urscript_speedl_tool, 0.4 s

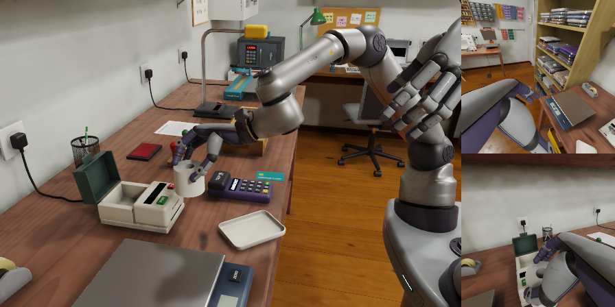R -100 383 738, -59 73 -35, -64 -16 75, 54, tips 17 14 137, 25 79 137, 5 91 138, -15 88 134. L 250 163 537, -52 80 30, 35 -11 93, 106, tips 17 12 136, 28 -115 137, 5 -116 138, -18 -116 134. Camera 543, 0 43 90, 100 -1 0

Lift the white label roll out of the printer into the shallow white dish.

speedl(in_tool([-0.111, -0.152, -0.038, 0.00, 0.00, 0.00]), a=5) # right
rq_move(160) # right
set_thumb([0.000, 0.000, 0.000]) # right
set_index([0.000, 0.000, 0.000]) # right
set_middle([0.000, 0.000, 0.000]) # right
set_ring([0.000, 0.000, 0.000]) # right
speedl(in_tool([0.000, 0.000, 0.000, 0.00, 0.00, 0.00]), a=5) # left
rq_move(0) # left
set_thumb([0.000, 0.000, 0.000]) # left
set_index([0.000, 0.000, 0.000]) # left
set_middle([0.000, 0.000, 0.000]) # left
set_ring([0.000, 0.000, 0.000]) # left
